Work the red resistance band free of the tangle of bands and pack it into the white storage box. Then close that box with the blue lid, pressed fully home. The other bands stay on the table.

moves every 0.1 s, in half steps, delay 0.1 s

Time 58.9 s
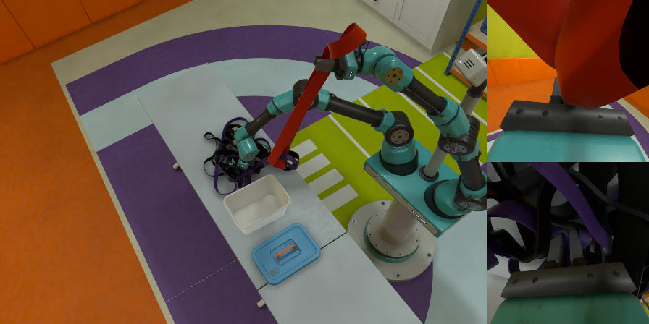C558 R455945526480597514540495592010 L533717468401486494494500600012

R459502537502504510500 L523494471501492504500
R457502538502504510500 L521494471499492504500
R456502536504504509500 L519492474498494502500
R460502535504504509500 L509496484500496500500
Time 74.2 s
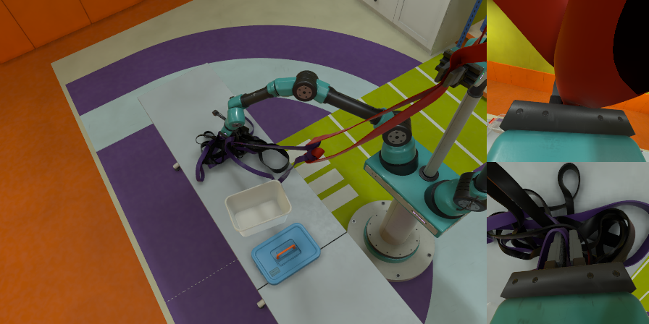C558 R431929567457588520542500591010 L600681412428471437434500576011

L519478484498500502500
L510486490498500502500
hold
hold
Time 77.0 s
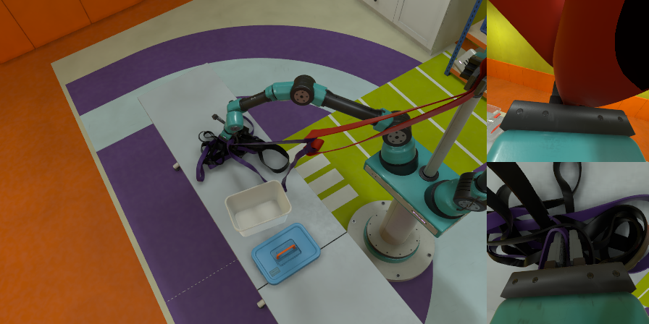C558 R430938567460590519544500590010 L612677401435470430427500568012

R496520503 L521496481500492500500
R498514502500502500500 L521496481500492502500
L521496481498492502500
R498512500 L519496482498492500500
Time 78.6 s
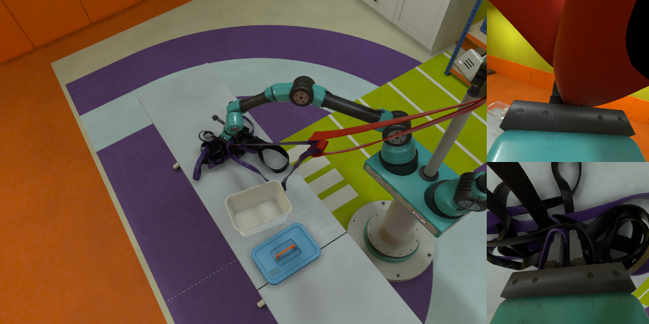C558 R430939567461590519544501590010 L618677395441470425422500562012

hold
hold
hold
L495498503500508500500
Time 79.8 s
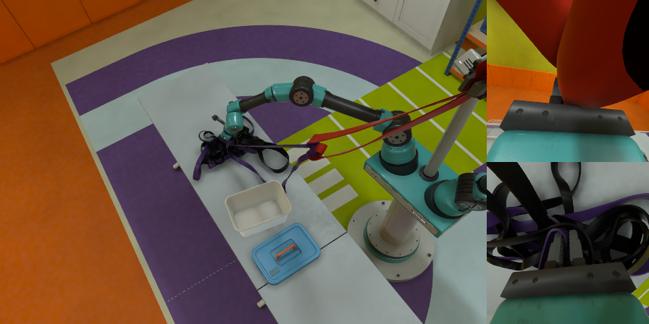C558 R430939567461590519544500590010 L609680403415473454452500588012

R508478490 L456512532500514498500
R512466487499504496500 L446518536501508496500
R514458487497504496500 L446518536502506498500
R515454485497504496500 L443520538500506498500
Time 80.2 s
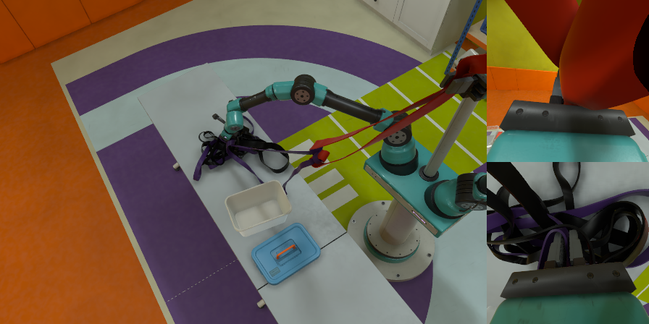C558 R431934565463591519546500589010 L600683409410476464463500593011

R517454484497506495500 L443520538500504498500
R520454479 L440520537501504496500
R523460475499506496500 L442520536
R528466466497506495500 L442522535502504498500
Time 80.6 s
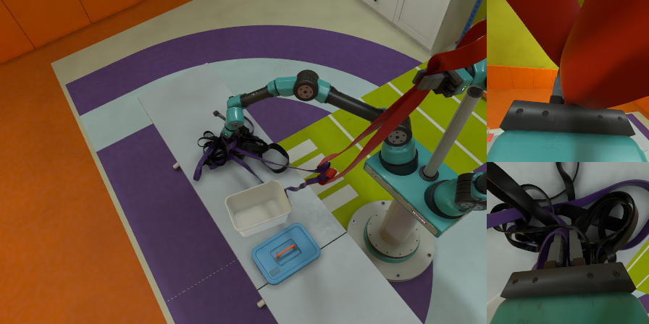C558 R435924561466592518547500588010 L586687417408478467467500594011

R532474459496506493500 L436522538
R537480453496506493500 L432522539502504498500
R539488451496508493500 L432524539500504498500
R537494451496508493500 L434524536500504498500
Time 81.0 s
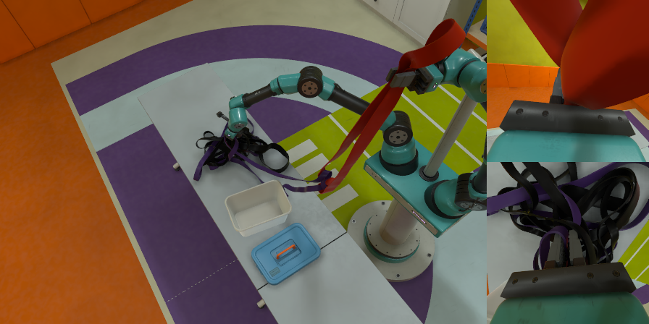C558 R442918553470594518550500586010 L572692425407480470469500595011

R537494453494506493500 L434522538502504498500
R534494456495506495500 L438522535500504500500
R528494466497506495500 L447518529498504502500
R516498478 L456514523
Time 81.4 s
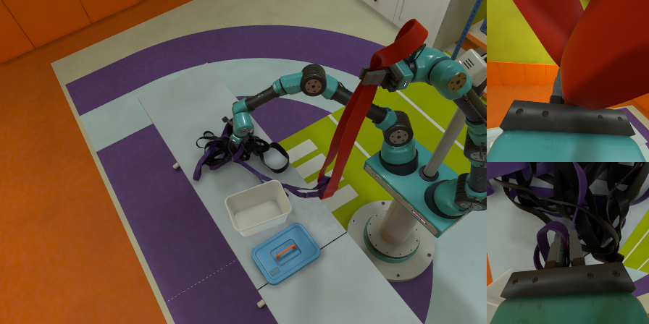C558 R450917543475596516554500584010 L558698434406482472472500596011

L459514521
L467510517
L469510517
L467512519
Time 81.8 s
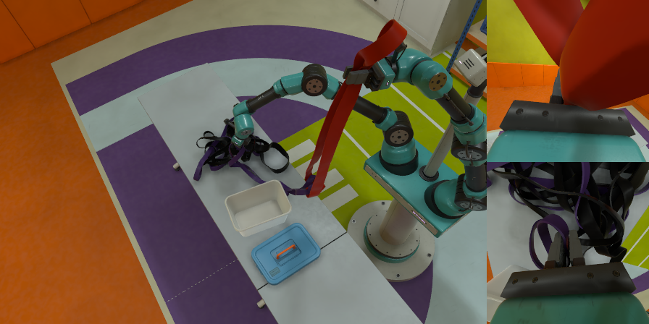C558 R452917540477596515554500584010 L549701438405481473473500596011

L467510517
L471508516
L480506512
L489502506
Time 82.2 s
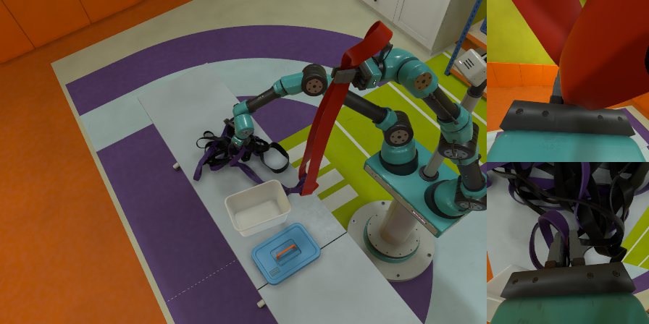C558 R452917540477596515554500584010 L542703442405481473473500596011

L496500501
hold
hold
hold
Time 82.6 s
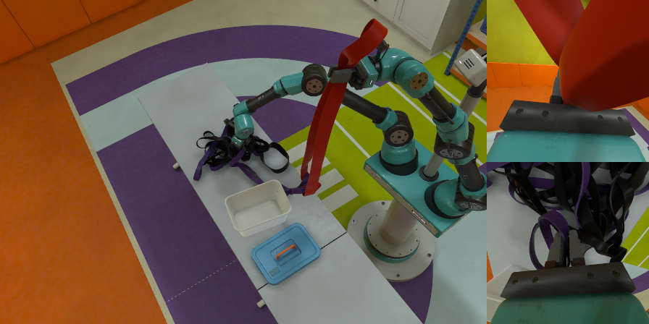C558 R452917540477596515554500584010 L540704443406481473473500596011

hold
hold
hold
hold
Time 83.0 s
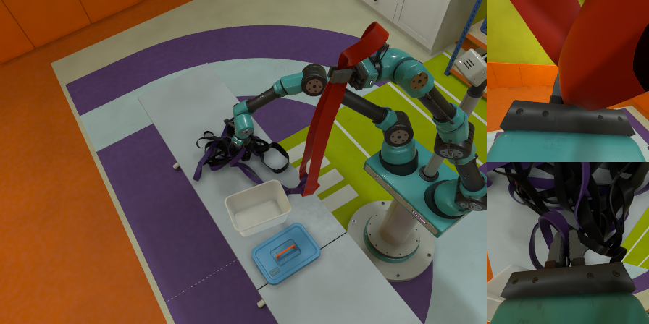C558 R452917540477596515554500584010 L540704443406481473473500596011

hold
hold
hold
hold
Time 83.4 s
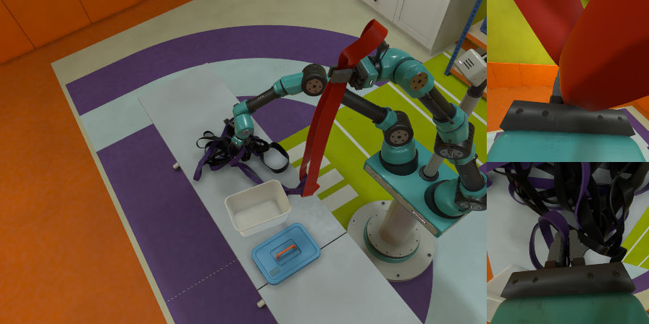C558 R452917540477596515554500584010 L540704443406481473473500596011

hold
hold
hold
R504518491500506498500
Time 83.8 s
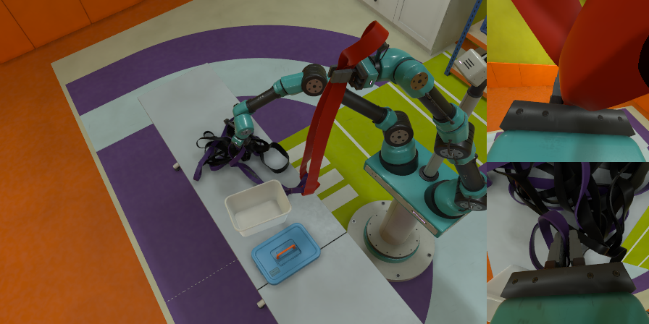C558 R452917540477596515554500584010 L540704443406481473473500596011

R509536482497512496500
R510548478495514495500
R510550478494514493500 L500498500500502502500
R511554473494514493500
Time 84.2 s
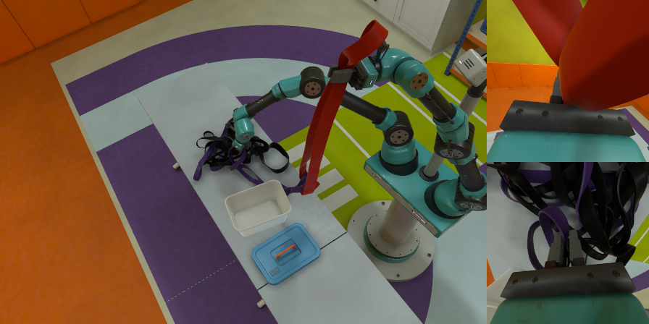C558 R454923537480597515559500581010 L541704443406481473473500596011

R511552473495514495500
R510548478497514495500
R509540482497512495500
R504522489
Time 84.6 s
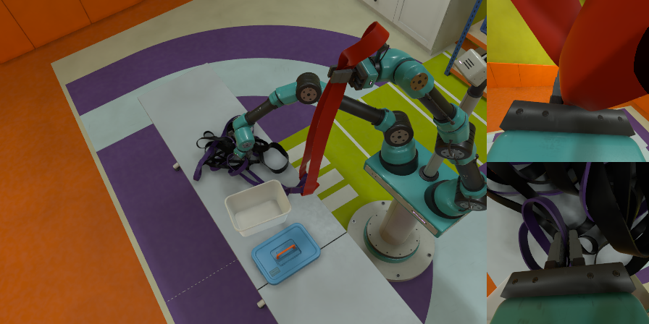C558 R456935531486598513566500575010 L540704443405481474473500596011

R502506498500504500540
R500500500500502500540
R500500500500502500540
R500500500500502500535
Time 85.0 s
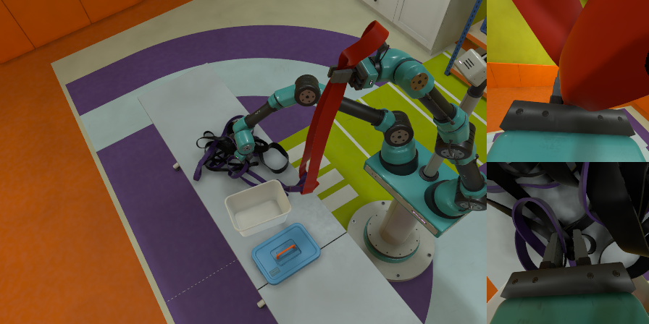C558 R457938530488598512568500573025 L540704443405481474473500596011

hold
hold
hold
hold
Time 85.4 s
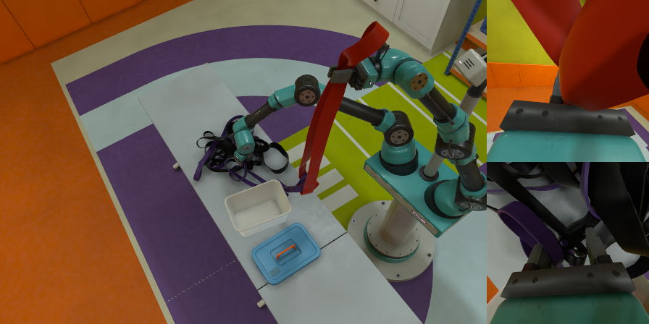C558 R457938530488598512569500573060 L540704443405481474473500596011

hold
hold
hold
hold
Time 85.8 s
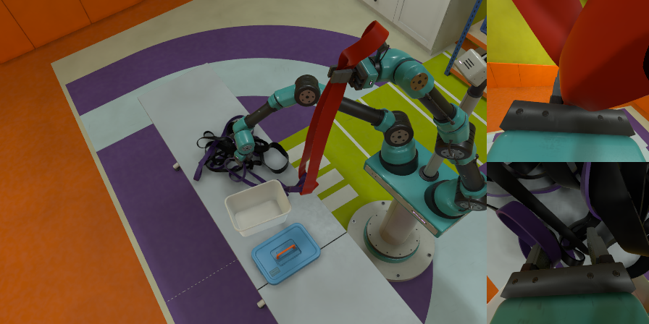C558 R457938530488598512569500573060 L540704443405481474473500596011

R500496500
R500482500
R500462500
R500442500
R500430500
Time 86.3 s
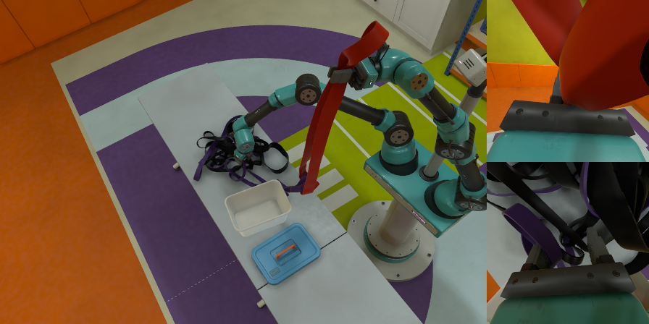C558 R456933530488598512569500573060 L540704443405481474473500596011

R500426502
R500424502
R500424500
R500426498502500502500
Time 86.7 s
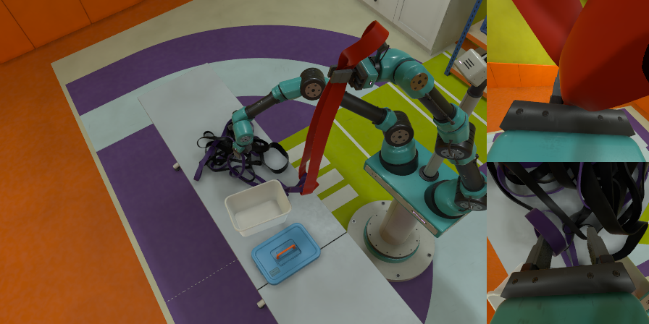C558 R457917530488598512569500572060 L540704443405481474473500596011

R500426500
R500428502502500500500
R500440502502500500500
R498456500
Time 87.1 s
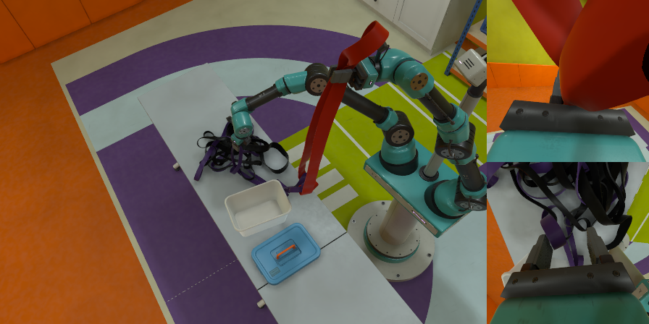C558 R457901530487598514569499573060 L540704443405481474473500596011

R500478500502500500500
hold
hold
hold
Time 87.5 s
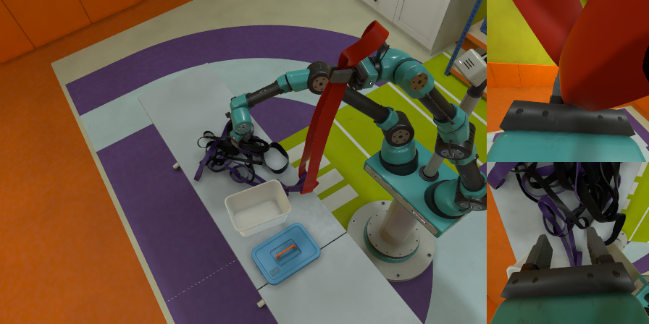C558 R457895530487598515569498573060 L540704443405481474473500596011

hold
hold
hold
hold
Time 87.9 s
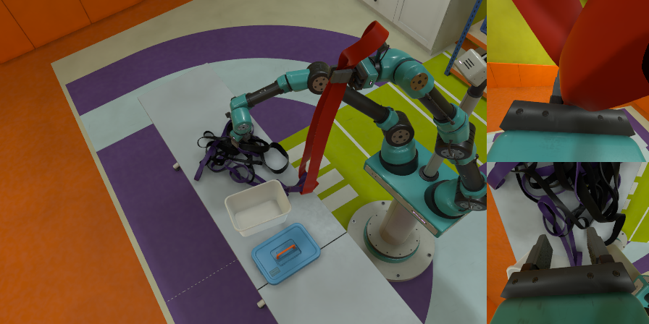C558 R457895530487598515569498573060 L540704443405481474473500596011

hold
hold
hold
R517512494501494504524
R539526490504486509500
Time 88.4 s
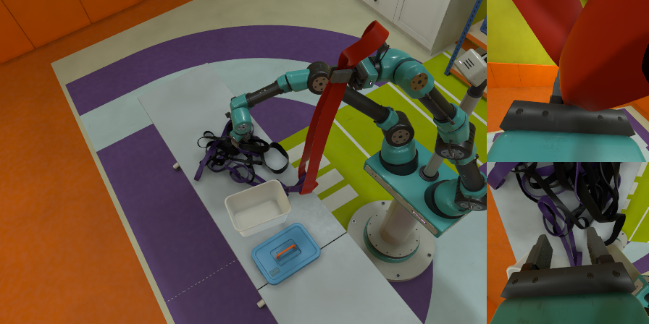C558 R457896530487598515568498573060 L540704443405481474473500596011

R560538485507478513500
R578550482509472514500
R583552479510470516500
R585552476508470519500
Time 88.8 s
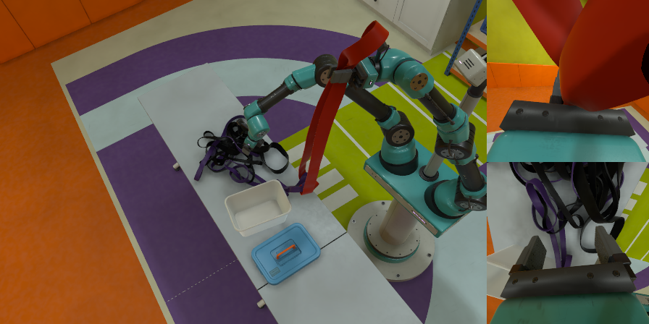C558 R471905527474595517554500584084 L540704443405481474473500596011

R583554475508470517500
R578556474507470515500
R567554470507472515500
R559548469507476515500
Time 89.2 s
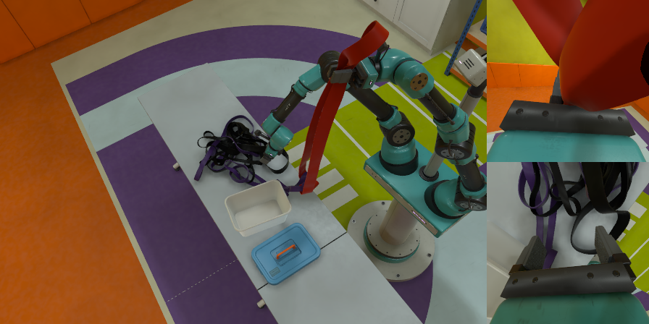C558 R489917521458589514533501594084 L540704443405481474473500596011

R551546469505478515500
R546548468505478515500
R542546467506480517500
R540544465506480517500
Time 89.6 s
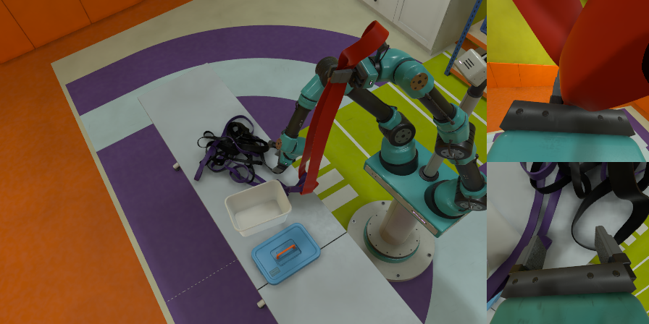C558 R500928514445583509516500599084 L540704443405481474473500596011

R536540466504480518500
R531534471501484516500
R519520482500490512500
R505508493
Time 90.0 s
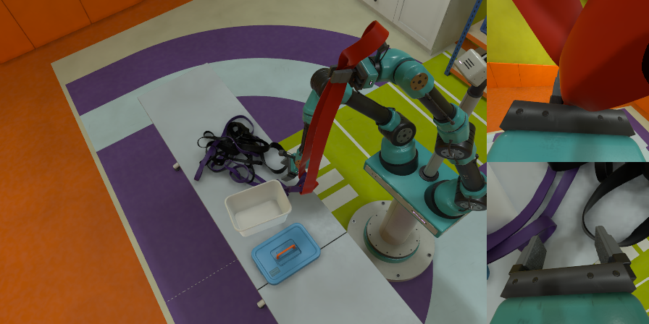C558 R507936507435576502502500600084 L540704443405481474473500596011

R502502498
hold
R498498502500500500478
R491498498496506499500
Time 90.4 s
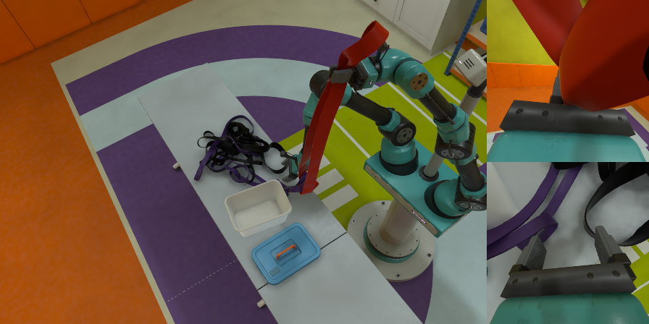C558 R508936506434575501502500600084 L540704443405481474473500596011

R482498491491516496500
R475498487486524493500
R469496486484528493500
R467496487484530493500
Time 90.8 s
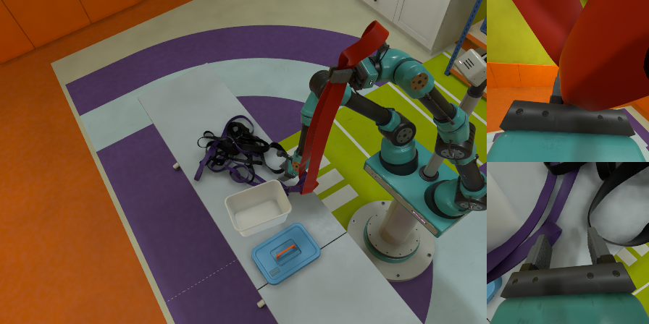C558 R503936504437577504516507599062 L540704443405481474473500596011

R469496486482530491500
R470498486482530491500
R472502485484530491500
R477512486488522492500
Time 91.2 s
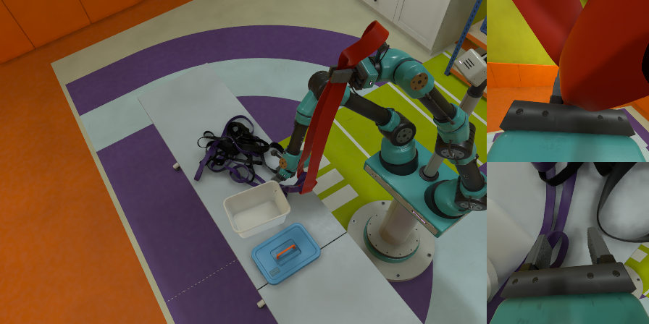C558 R497935501443582508539518591062 L540704443405481474473500596011

R484526491493512495500
R493536493
R499540494
R499538496500500500500
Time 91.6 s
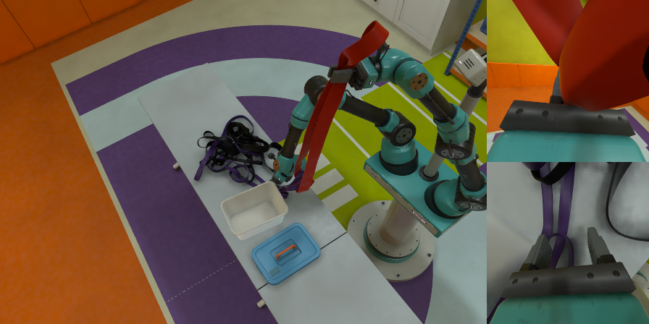C558 R494941499446584509547520586062 L540704443405481474473500596011

R500536498
R500524498
hold
hold
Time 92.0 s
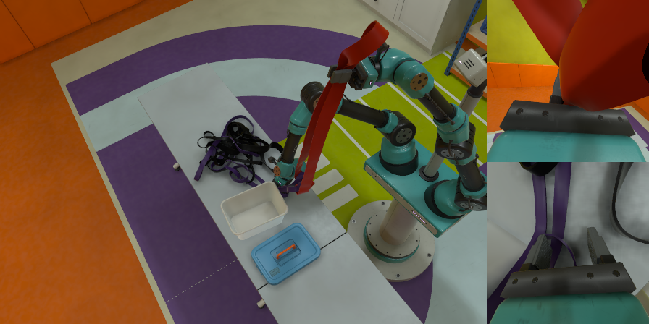C558 R494948499446584509547521586062 L540704443405481474473500596011

R500500500500500500460
R500500500500500500460
R500500500500500500460
R500500500500500500460
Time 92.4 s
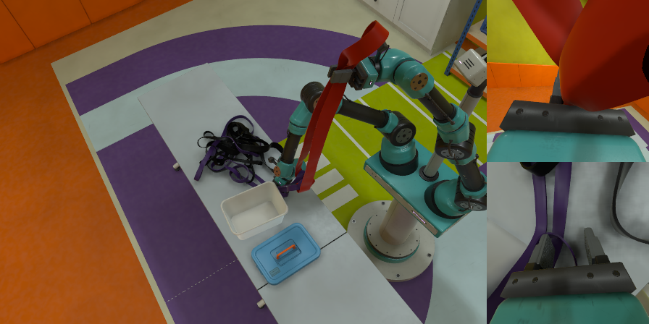C558 R494947499446584509547521586048 L540704443405481474473500596011

R502502500500500500460
R502502500500500500466
R500500500
hold
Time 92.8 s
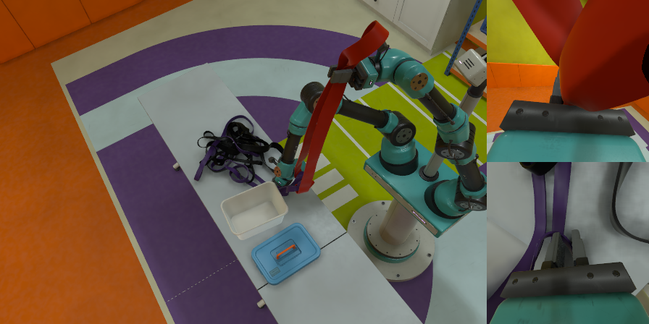C558 R494948499446584509547521586012 L540704443405481474473500596011

hold
hold
hold
hold
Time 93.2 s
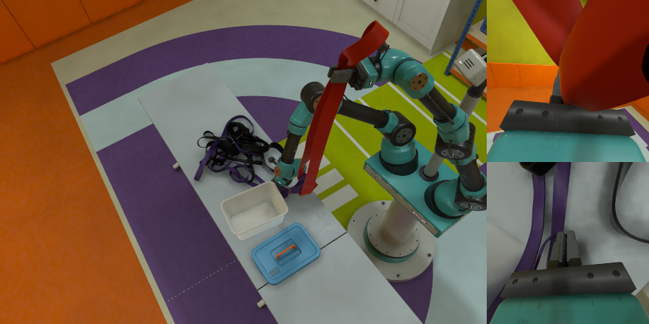C558 R494948499446584509547521586003 L540704443405481474473500596011

hold
hold
hold
hold
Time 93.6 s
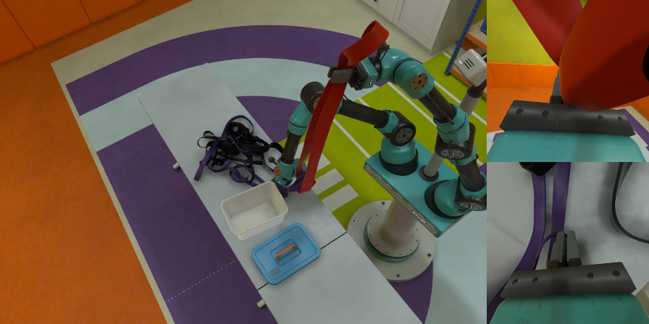C558 R494948499446584509547520586003 L540704443405481474473500596011

hold
hold
hold
hold
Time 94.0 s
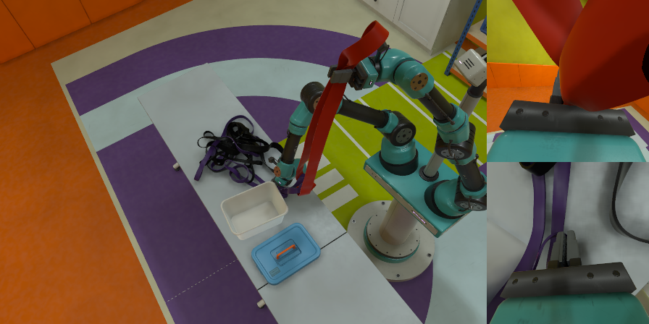C558 R494948499446584509547520586003 L540704443405481474473500596011

hold
hold
hold
hold
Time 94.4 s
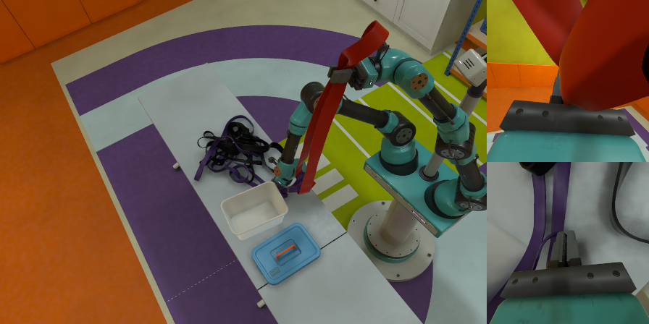C558 R494948499446584509547520586003 L540704443405481474473500596011

hold
hold
R498498502
R495488517500500500500
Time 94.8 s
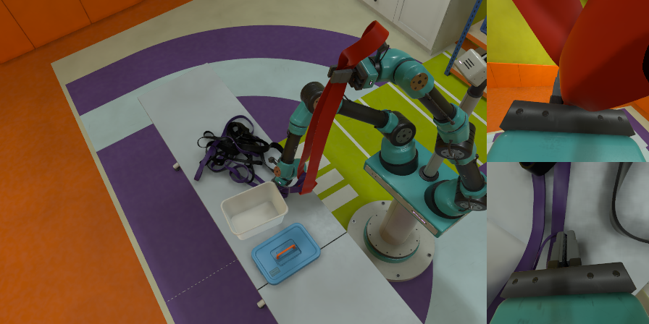C558 R494948499446584509547520586003 L540704443405481474473500596011

R492476530502500498500
R492468538
R490466543501498496500 L504498499
R487466546 L515490493500498500500
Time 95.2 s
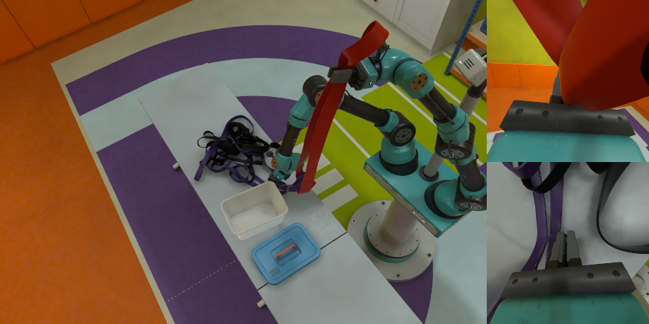C558 R492942506448585510547519586003 L540704443405481474473500596011

R483466544501500496500 L528484486498494500500
R476472544503500495500 L533482481498494502500
R470476543503498495500 L537478480500494502500
R464480542503498495500 L538478478500492502500
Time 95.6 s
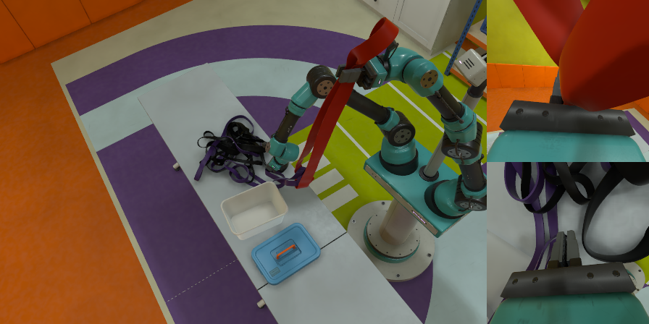C558 R488935515451586511547516587003 L546701439407480470470500595011

R461482541503498495500 L539478480498492502500
R459486537505498495500 L538478478498494502500
R456488536505498495500 L537480480498494502500
R456490536505498495500 L539478480498492502500
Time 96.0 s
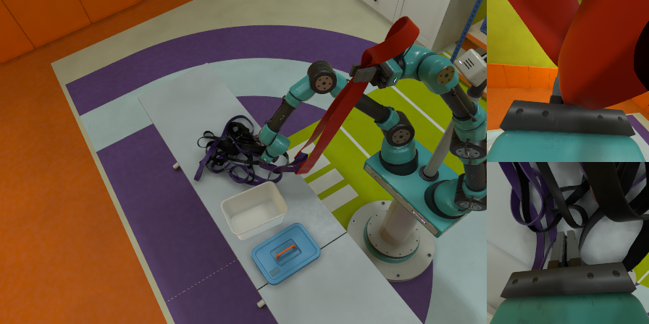C558 R479932524454588513547512588003 L555696435409479466465500594011

R457490538505498495500 L539476480498492502500
R456490536505498495500 L536478478498492502500
R456488536505500495500 L538476478498492502500
R457490538505500495500 L538478478500494502500
